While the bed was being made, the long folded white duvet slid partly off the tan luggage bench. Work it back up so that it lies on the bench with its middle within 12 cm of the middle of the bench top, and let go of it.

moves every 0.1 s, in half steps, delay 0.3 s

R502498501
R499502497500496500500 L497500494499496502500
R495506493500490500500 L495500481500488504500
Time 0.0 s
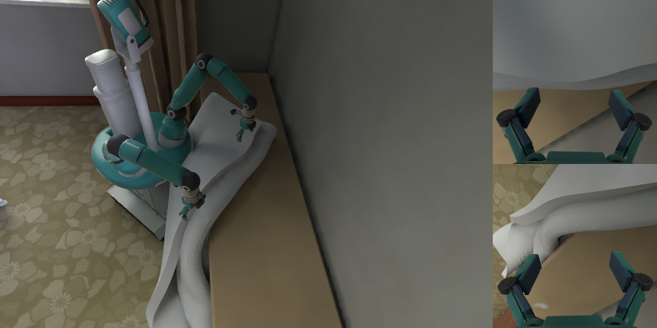C553 R471766382500600500561500580096e406697409 L528770501500600500561500580096e471688539

R491510483500480500500 L487502462498478508500
R486516476500470500500 L478504441496466511500
R480526467500460500500 L471506423495454516500
R476532458500452500500 L464508406495444520500
R473532454500448500500 L461510396493440524500
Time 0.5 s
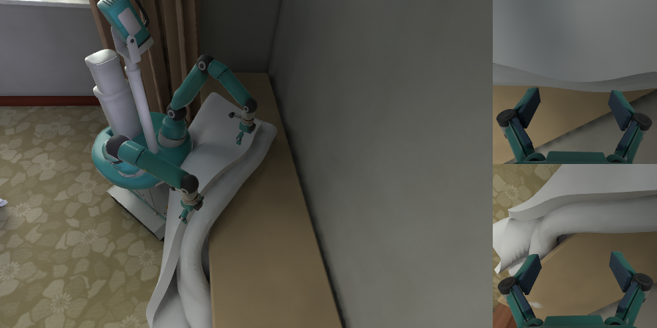C553 R470768379500600500551500586096e405697408 L525771495496600498550503587096e473688537

R473532454500446500500 L461512392495438525500
R473530454500446500500 L461512392497438526500
R474528453498444499500 L459514391500440528500
R473522454498444499500 L459516391504442530500
R473520454499444502500 L459518391507444532500
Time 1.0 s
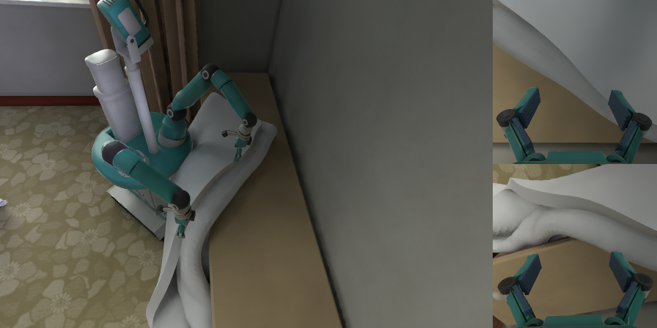C553 R463777368500600501506499600096e402700402 L515774467479597488496511599096e479692524

R474522453499446502500 L461520392509446533500
R473526454498446499500 L461520392509448533500
R473536454498446499500 L460524394511450534500
R473548454500446500500 L462530395514452536500
R475564455500446500500 L463538396517454535500
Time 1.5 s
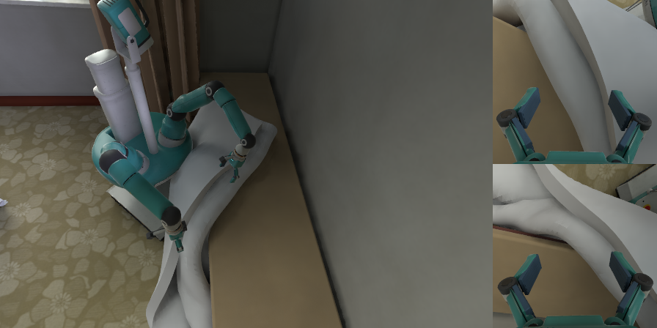C553 R455785354500600501455499589096e401704396 L504779437461590479445496583096e485701506

R474576457497448501500 L462542397519458534500
R474582457497448501500 L463542400521462535500
R476586458500448500500 L463546400523462536500
R478580462500454500500 L467542409519466534500
R480568467497460501500 L473536422515470530500
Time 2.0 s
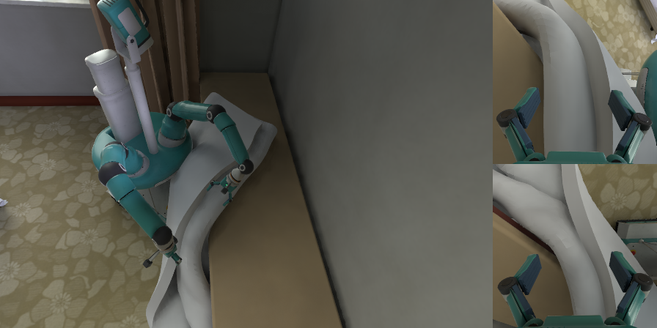C553 R448802342500600500417500556096e400713388 L493789409444578473422462550096e489719484

R484550475497470501500 L480526442513478521500
R491534483498480499500 L486518460508486514500
R496516491498490499500 L494508478504490509500
R497504498 L500502493
R499498502500500500500
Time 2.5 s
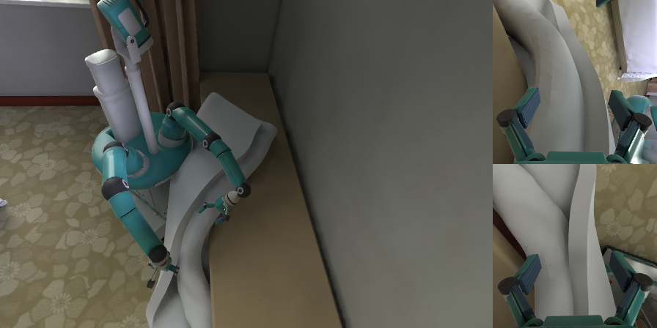C553 R442821333500600500403500522096e401726380 L485799388432567470427435521096e485748466

hold
hold
hold
hold
R502494501 L502496501
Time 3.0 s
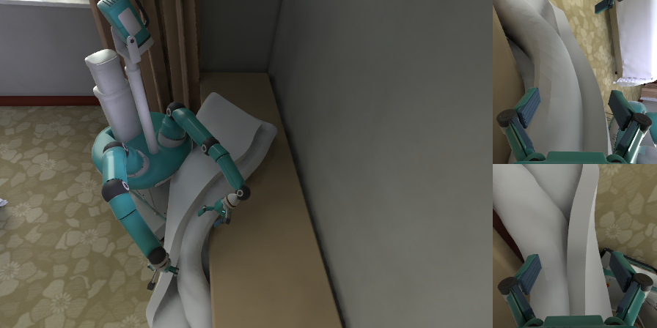C553 R442823332500600500402500519096e401728379 L485800386431565468428433518096e484754463

hold
hold
hold
R500508500
R500524500500502500500
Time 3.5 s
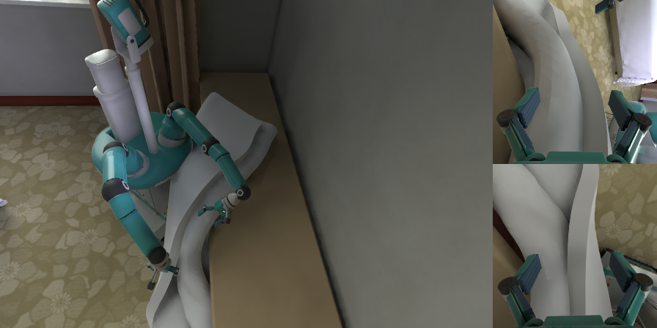C553 R442822332500600500402500520096e401728379 L485799386431565468428433518096e484754463

R498544499500504500500
R498560499500504500500
R498572499499506502500
R498574499499506502500
R496570500500506500500
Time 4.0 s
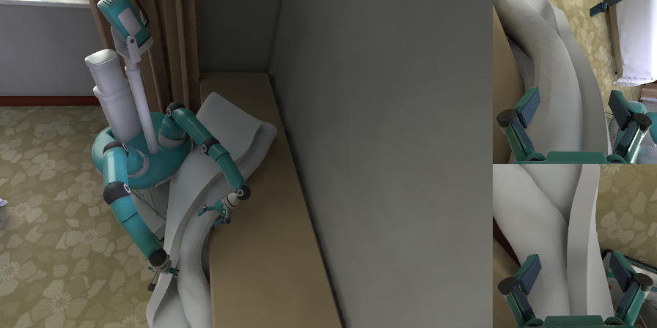C553 R442830332500600500402500521096e401731378 L485799386431565468428433518096e484754463

R493564500
R489554503498502499500
R486548504
R488542505
R489536503
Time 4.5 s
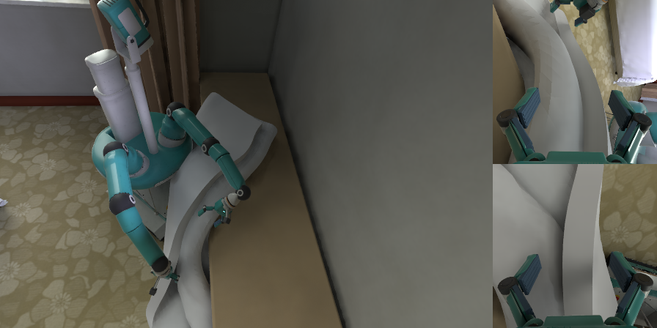C553 R440849332500600501403500526096e404745374 L485799386431565468428433518096e484754463

R491526504
R495516501
R496506502
hold
R500496500
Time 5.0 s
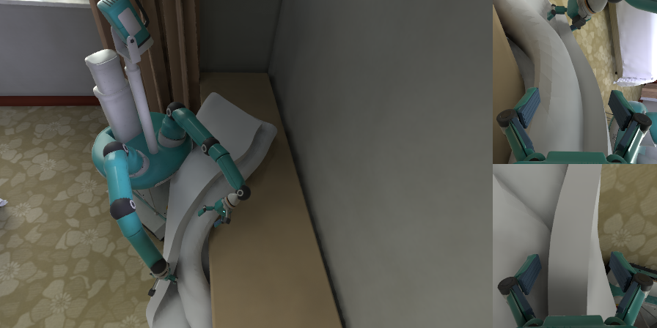C553 R437860333500600500403500526096e403752373 L485799386431565468428433518096e484754463

R500498500500500500460
R502498501500500500460
R502498501500500500460
R500496500500500500460
R500496500500500500460
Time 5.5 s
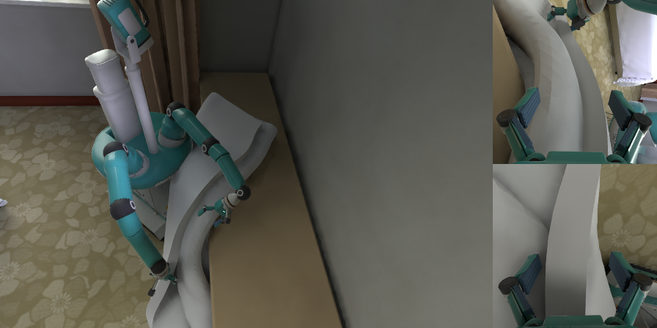C553 R437860333500600500403500526092e403753373 L485799386431565468428433518096e484754463

R500498500500500500460
R500498500500500500490
R500498500500500500490
R500496500499500502490
R500498500499500502490
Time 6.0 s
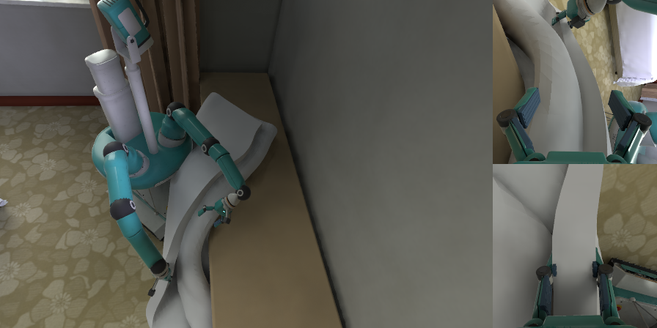C553 R437860333500600500403500526037e403753373 L485799386431565468428433518096e484754463

R501498503500500500490
R499498502500500500490
R500496500500500500490
R500498500500500500490
R500498500500500500490
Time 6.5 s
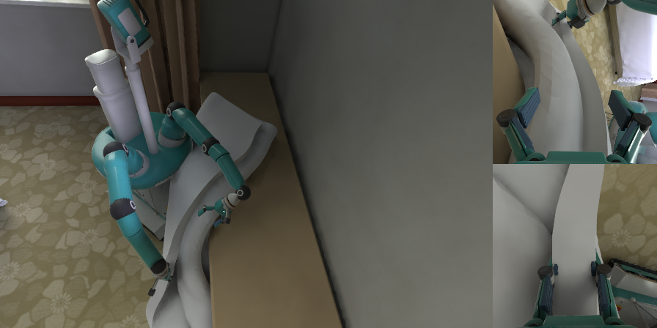C553 R437860333500600500403500526035e403753373 L485799386431565468428433518096e484754463

R500498500500500500490
R500498500500500500490
hold
hold
hold
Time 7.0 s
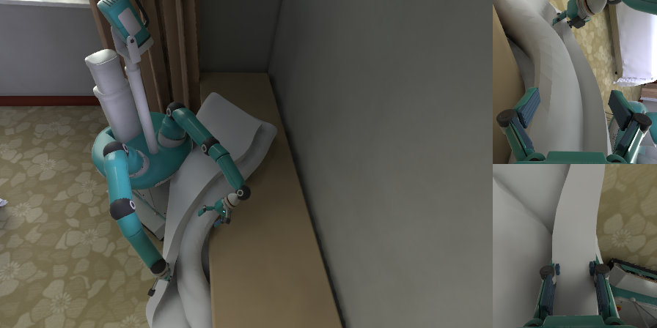C553 R437860333500600500403500526031e403753373 L485799386431565468428433518096e484754463

R495490504 L499508497
R486484508 L498522492498498499500
R473474515 L495542485497494498500
R463466520 L493556480494492499500
R455458525 L491568476492492498500
R452456528 L490574473493492496500
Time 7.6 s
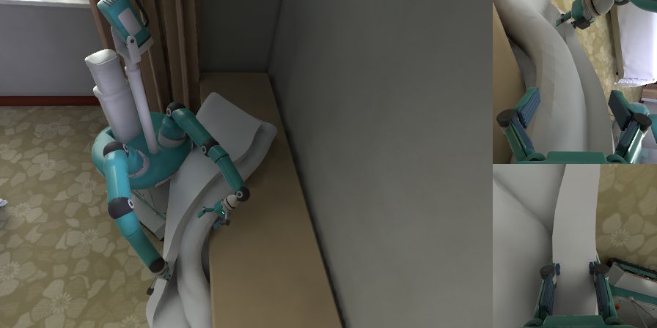C553 R435858334500600500403500526031e401750373 L484803385432565467427433518096e484756463

R452454528 L486570480497494498500
R452454528 L481564489
R451454529 L474552501503502499500
R452454528 L465542512506508501500
R455458525 L457534522510514503500
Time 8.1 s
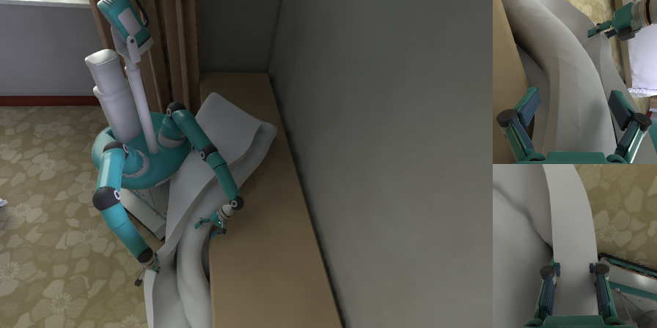C553 R422847341501600500403501526031e392734374 L481822379435565460426435516096e482765461

R459462523 L453528526514516504500
R471470518 L451526525518512501500
R481480512 L450526519520508498500
R490490506 L455528513520500493500
L459532511521492491500
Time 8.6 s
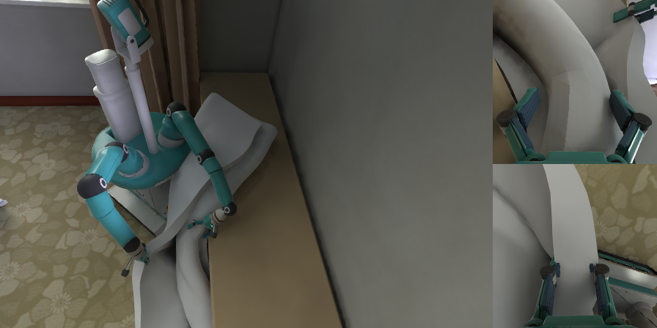C553 R410837348501600500403501526031e382720378 L470833384430566473429432517096e478771459

L466532515519490490500
L472534521519492490500
L477534528517492491500
L477536533515494495500
L478534534512494495500
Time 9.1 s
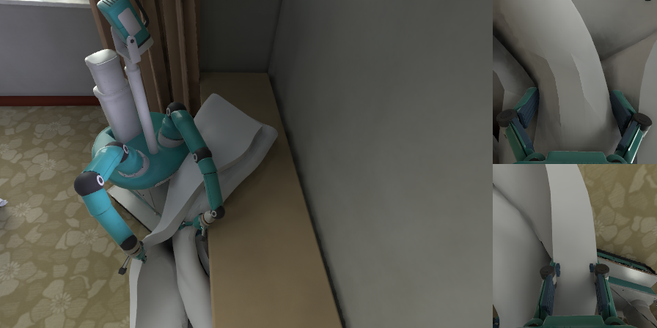C553 R408835349500600500403500526031e380718379 L459841388436575485424435502096e474765456

L482532531512494495500
L486524524509496496500
L491516516506498497500
L495508509
hold
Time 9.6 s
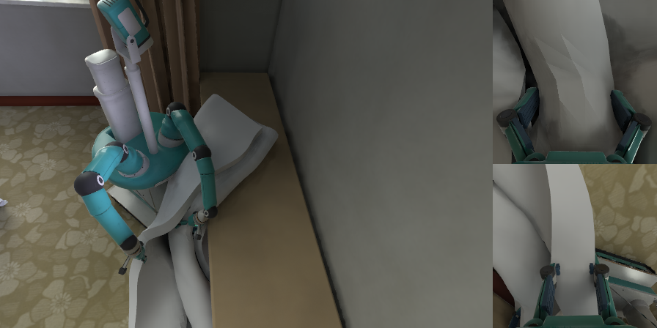C553 R408835349500600500403500526031e380718379 L453850396440580493421440489096e473760456

L499502502497498501500
hold
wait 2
R510498499 L499502502497498501460
R523498497 L499504502497498501490
R537500491 L497506501497498501490
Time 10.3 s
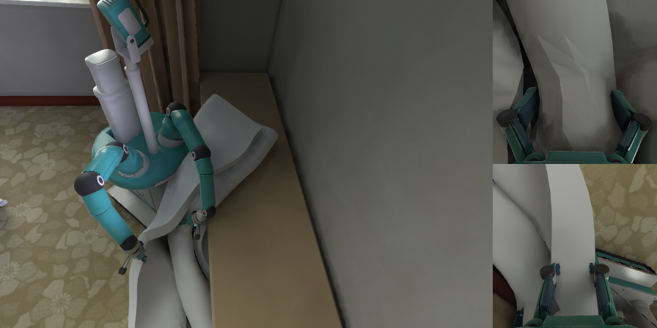C553 R408835349500600500403500526031e380718379 L452851397441581495420441488096e473760455

R551502488 L495510501497498501490
R559504486 L491514499497498501490
R564504486 L488516500497498501490
R561504487 L489514498497498501490
R555502488 L491512499497498501490
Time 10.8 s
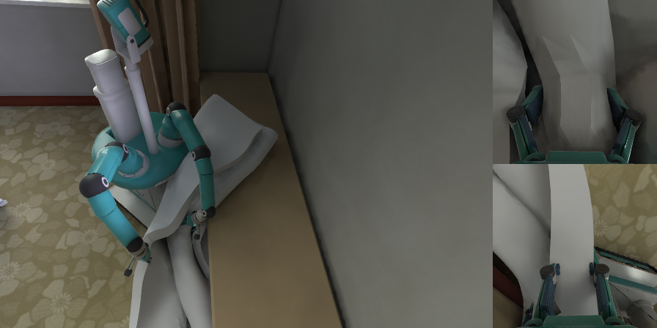C553 R416836347500600500403500526031e385720378 L452852397441581494420441488082e473761455

R540502491 L496508500497498501490
R526500494 L498506499497498501490
R514498496 L498504499498498499490
L498502499498498499490
L498502499497498501490
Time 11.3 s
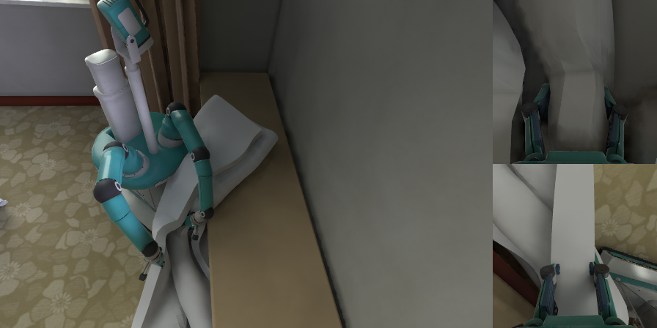C553 R430838343500600500403500526031e395727377 L450855397441581494420441488063e472762455

L498502499497498501490
L498502499498498499490
L498502499498498499490
L498502499498498499490
R502496501
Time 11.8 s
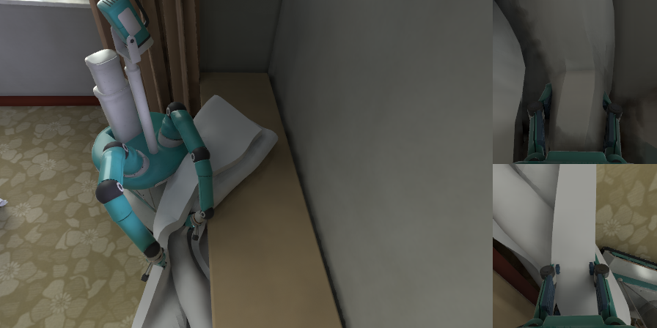C553 R432838343500600500403500526031e396727377 L450855397441580494421441488055e472763455

R502492501 L499498497
R502486501e502490501 L501492498e500490500
R500478500e501482498 L500484500e500480500
R500472500e501474498 L500474500e500472500
R500464500e501468498 L500466500498500499500e500464500
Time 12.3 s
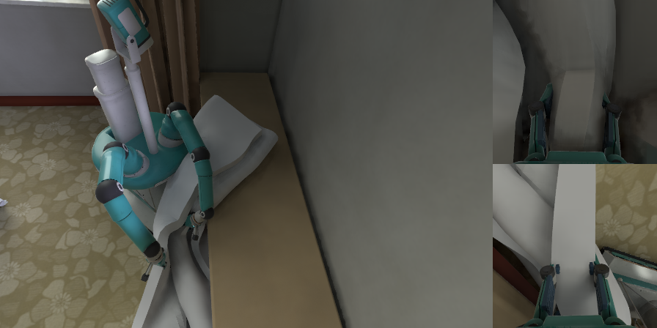C553 R432837343500600500403500526031e396727378 L450855397441580494421441487053e472763455

R500456500e502460501 L500458500498500499490e500458500
R500450500e502456501 L500452500e500452500
R499444502e501452503 L500444500e502446501
R501446503e501454503 L499446502e502448501
R502454501e502460501 L499452502500500500490e500456500
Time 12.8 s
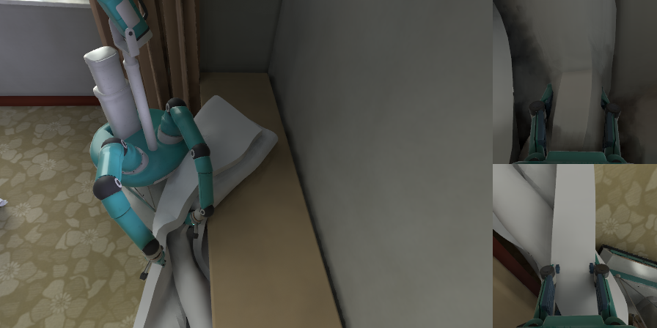C553 R432829343500600500403500526031e396719377 L450847397441580493421441487052e472754455

R500458500e503462499 L500456500500500500490e500460500
R498454499e500458500 L500452500500502500490e500456500
R497452501e500458500 L500450500498502499490e500456500
R499454502e502460501 L500454500500500500490e500458500
R500458500e503462499 L499458502500500500500e500462500
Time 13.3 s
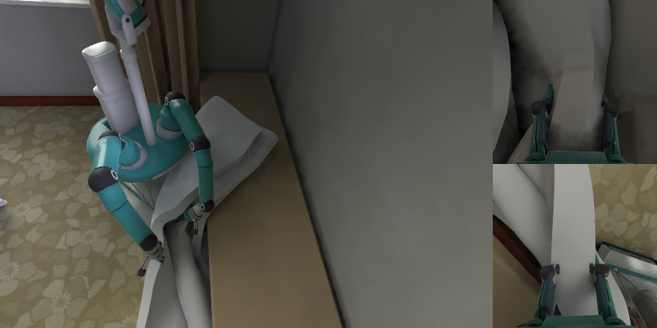C553 R433817343500600500403500526031e396707378 L450835397441580493421440487049e472741455

R500456500e503460499 L501456503e500460500
R499452502e502458501 L502452501e498456499
R499454502e502460501 L500452500e498460499
R499452502e502460501 L500452500e498458499
R499454502e502460501 L500452500e498458499
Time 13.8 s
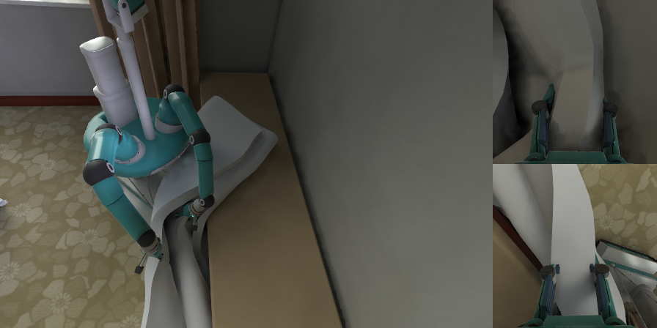C553 R432805343500600500403500526031e396695378 L450823397441580493421441487047e472730455

R499456502e503462499 L499454502e498460499
R499454502e503460499 L499454502e498460499
R500452500e500458500 L499452502e498458499
R499454502e502460501 L502450501e500458500
R499456502e503462499 L502454501e500460500
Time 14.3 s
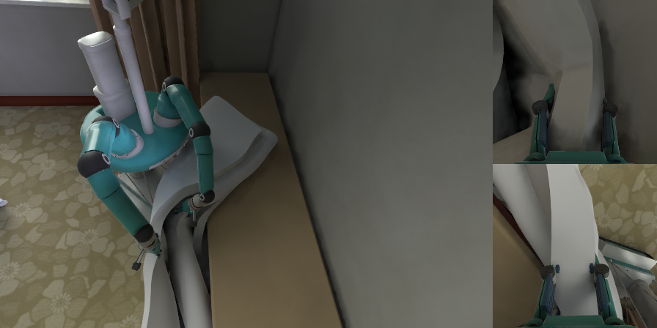C553 R432794343500600500403500526031e396684378 L450812397441580493421441488046e472718455

R499452502e500458500 L499452502e498458499
R499450502e500458500 L499450502e498456499
R499452502e502460501 L499450502e498458499
R499456502e502462501 L499454502e498462499
R499458502e503464499 L499456502e498462499
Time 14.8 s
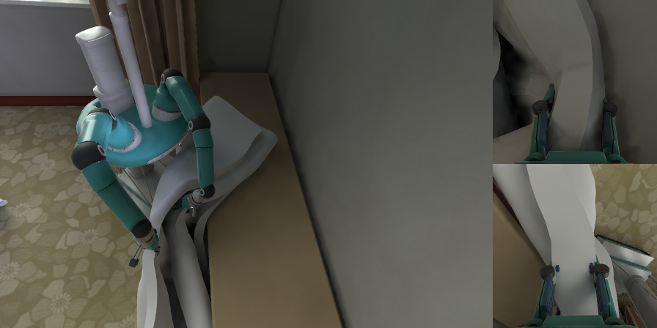C553 R432782343500600500403500526031e396672378 L450800397441580493421441488046e472707455

R499456502e501462498 L499456502e498462499
R499452502e500460500 L499454502e498460499
R499454502e500462500 L499454502e500462500
R499458502e501464498 L499456502e500462500
R499458502e501462498 L499456502e498462499
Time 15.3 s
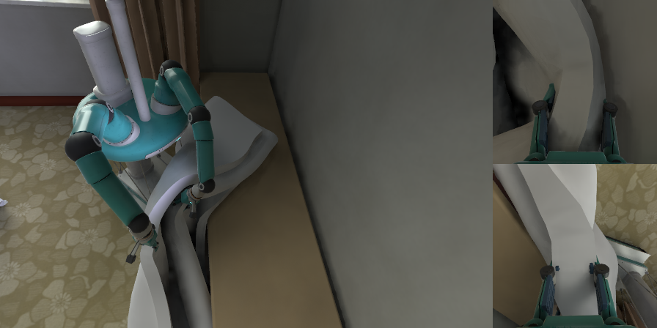C553 R432771343500600500403500526031e396661378 L450789397441580493420441488046e472696455

R497460501e502464497 L499458502e498466499
R497466501e502470497 L501464503e498470499
R499474502e503478499 L501472503e498478499
R500480500 L499480502
hold
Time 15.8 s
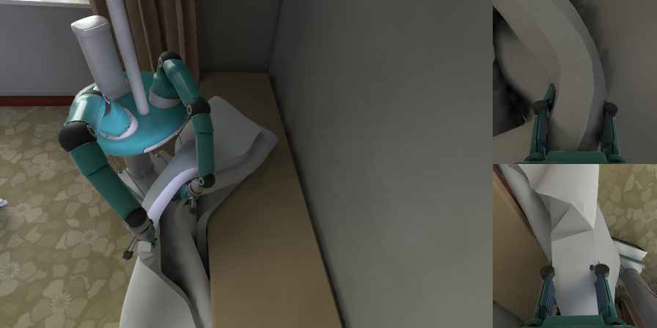C553 R432761343500600500403500526031e396650378 L450779397441580493421441488046e472685455

hold
R499492502
hold
hold
hold
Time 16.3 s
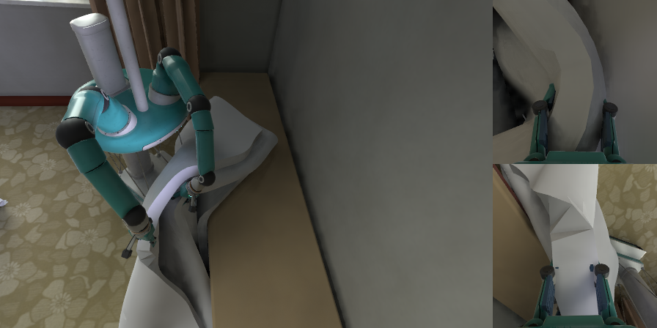C553 R432758343500600500403500526031e396647377 L450776397441580493421441488046e472682455

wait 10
R499492502 L499490502
R501486503502498501500 L502482504
R504478505502496501500 L507470504498498499500
R509466505500492500500 L512452507496498500500
R513454505500488500500 L517436510494496499500
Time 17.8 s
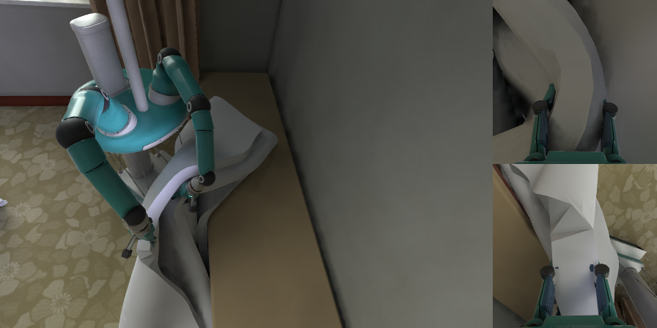C553 R432758343500600500403500526031e396647377 L450776397441580493421441488046e472682455

R518440506502482501500 L525418512490494497500
R521432508502478501500 L530404515488492497490
R525426510500478500500 L532394516488492497500
R525422510500476500500 L534390517488492497500
R526420508500474500500 L535388516486492496500
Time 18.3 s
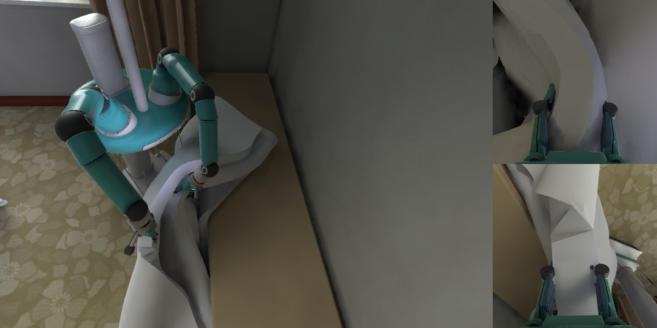C553 R436749344500600500402500520031e396642380 L454763398442580486420441488046e476668459

R526422508503474499500 L535388516486492496500
R527424509500474500500 L537390517486492496500
R529424510498476499500 L538392518486492496500
R535426511497478498500 L544394521486490496500
R541428512493482496500 L547398523487492495500
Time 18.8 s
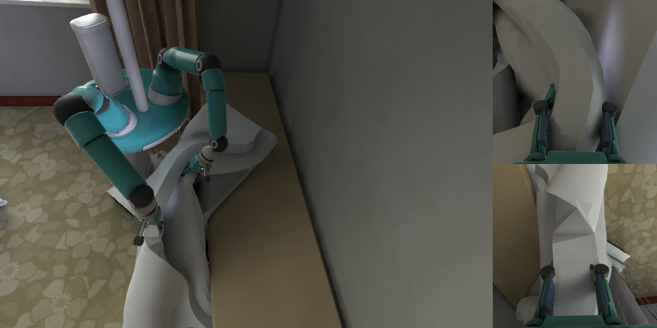C553 R443730345500600500400500502030e397633386 L463736403445579472420441489044e481644472

R549430515489484496500 L553406524490492494500
R555430516487484495490 L561412526491492495500
R562434517485486494500 L566414526493492496500
R565434519482488492500 L567416527494490494500
R567434520483488490500 L566418529494490494500
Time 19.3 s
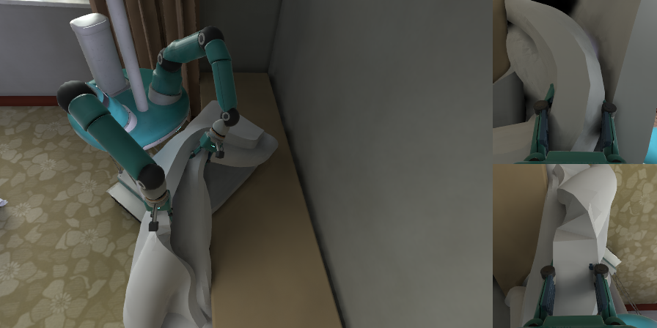C553 R454711348501600494401500487030e400627393 L475712408450577461420441489044e482628488

R565434519483486490500 L567420532494490494500
R566436517480488491500 L568420530494490494500
R568436518480488491500 L568418530494490494500
R568434518482486492500 L568418530495488493500
R566432517482486492500 L568418530495488493500
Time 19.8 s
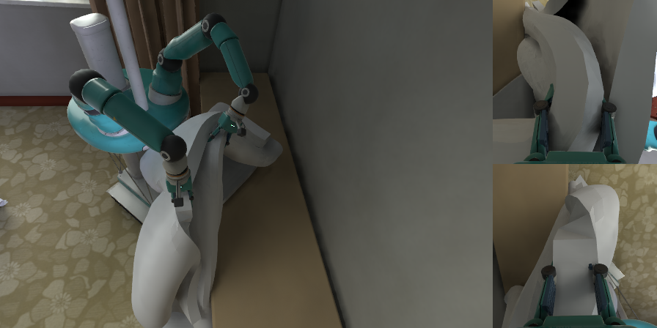C553 R472694353508598480402503478028e406623401 L493692415454576454419443487044e484623499

R566434517480486491500 L567416532495488493490
R566434517480488491500 L569416533495488493500
R567434516480488491500 L570416531495488493500
R567436516480486491500 L570418531495488493500
R566438517480486491500 L568420535495486493500
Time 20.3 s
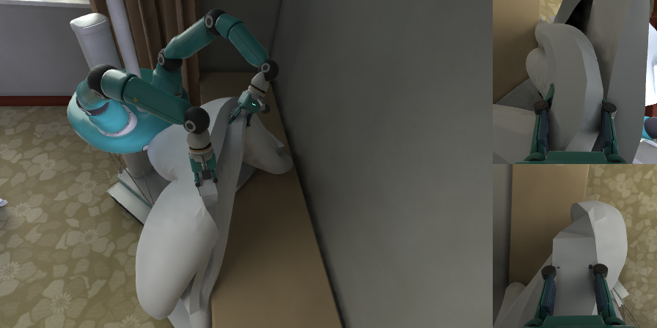C553 R491677358516592465405505470028e416624408 L511673422459575449419444484044e486622505

R564442521480484491500 L566422538493484492500
R563448527481482489500 L562426545493484492500
R563456532480482486500 L557430554494482490500
R560464537481480485500 L553438561493480489500
R557470545484476484500 L549442567491478488500
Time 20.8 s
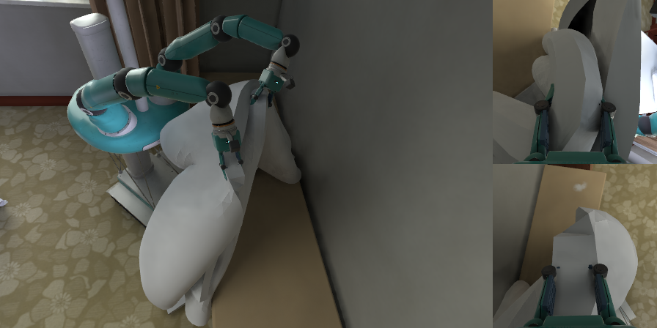C553 R509661364526585453408507462028e429630416 L529655430465574443418446480043e491628504

R556476551484474484500 L546444573492476486500
R556480551485474482500 L544446576494476487500
R556482551485474482490 L543448578494476487500
R556482551485474482500 L544450576495476485500
R555482553485474482500 L543448578493476484500
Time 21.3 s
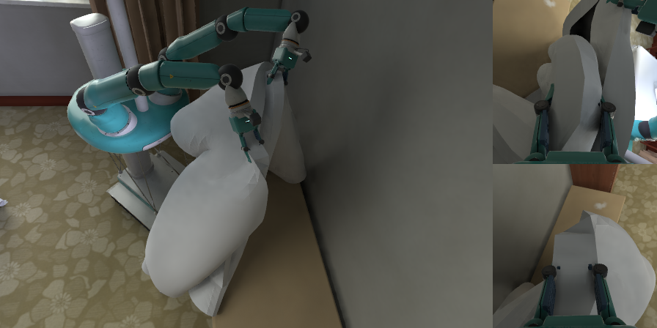C553 R525653376542574447415512449028e434631424 L541643445476572434418449473043e494628512

R553482552486474480500 L543448578492474486500
R555484553486474480500 L542448580494474487500
R554484550485474482500 L544448581494476487500
R552486546485476482500 L544452581494476487500
R548486541485476482500 L541458581494474487500
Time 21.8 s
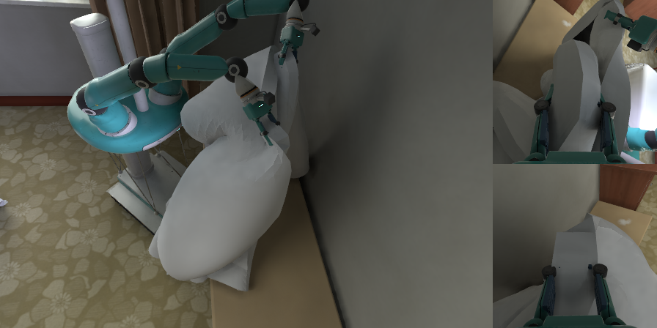C553 R540649391561561450428518434027e435629430 L552634464492568427420453464043e493624523

R540488535486478485500 L536460581496476486500
R532490525485478487500 L534464584496476486500e488486541
R528492516486480488500 L533474586498476487500e479478548
R524494511488480489500 L530478589498478487500
R518496508488482489500 L528480588498478487500
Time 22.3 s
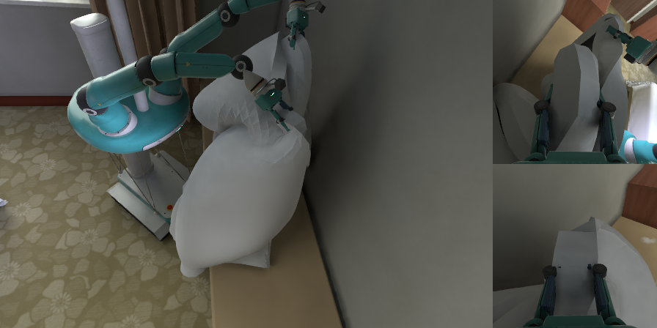C553 R553646405576548455441521422026e438632436 L562627484509564424422457454043e495627531

R517498507487482490500 L530482589500476488500
R515496506487482490500 L528484588500478488500
R513496505489484491500 L526482582500478488500
R512496503491486492500 L523484573501480491500
R510496499490486494500 L518484561501484491500
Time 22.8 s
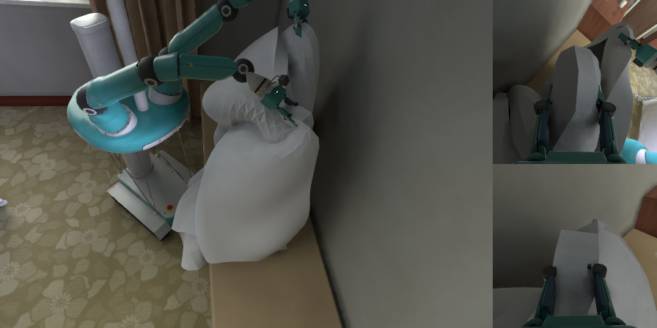C553 R559645410584539461451520415026e439632436 L569626504524561424426460445043e493625542

R506496497490488494500 L515486546501486494500
L510486531501488494500
R499494495493492496500 L507484520
hold
hold
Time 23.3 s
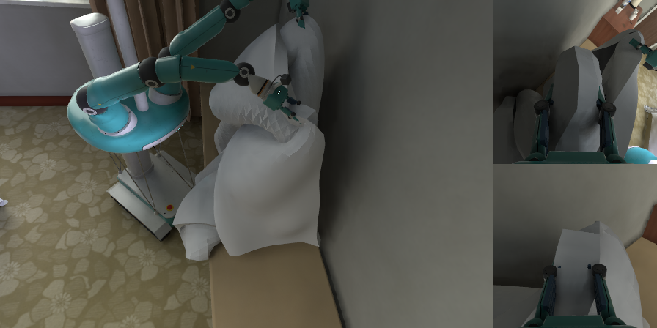C553 R562645413588533466458518411026e439633436 L574626520534559426430463439043e496630548

hold
hold
hold
L502486508
R499496495
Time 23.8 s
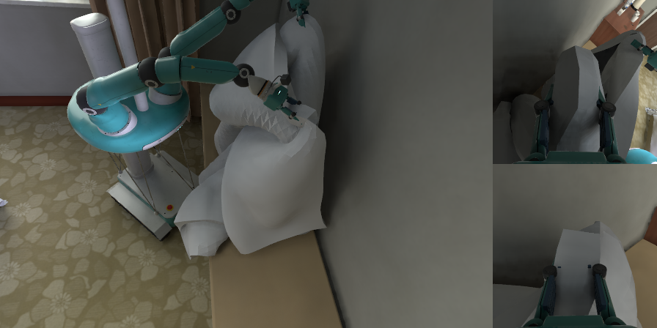C553 R563645413588532466459518410026e439633436 L575626521535558426430463438043e496631548

hold
hold
hold
hold
hold
